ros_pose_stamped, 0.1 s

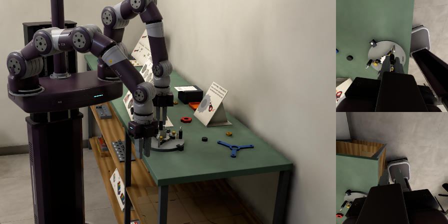R 513 50 117, 1 0 -100, -1 -100 0, 21. L 316 272 129, 0 1 -100, -56 -83 -1, 14. Base. Camera 1616 -700 756, -74 58 -34, 60 80 4
right_pose: {position: {x: 0.5134, y: 0.0501, z: 0.1170}, orientation: {x: 1.000, y: -0.004, z: 0.003, w: 0.000}}
right_gripper: {position: 0.0210}
left_pose: {position: {x: 0.3158, y: 0.2724, z: 0.1291}, orientation: {x: -0.956, y: 0.292, z: 0.001, w: 0.008}}
left_gripper: {position: 0.0143}
base: {forward: 0.0000, left: 0.0000, turn_left: 0.000}

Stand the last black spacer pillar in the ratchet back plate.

right_pose: {position: {x: 0.5137, y: 0.0504, z: 0.1168}, orientation: {x: 1.000, y: -0.004, z: 0.003, w: 0.000}}
left_pose: {position: {x: 0.3184, y: 0.2614, z: 0.1191}, orientation: {x: -0.955, y: 0.295, z: -0.003, w: 0.003}}
left_gripper: {position: 0.0094}
base: {forward: 0.0000, left: -0.0001, turn_left: 0.000}
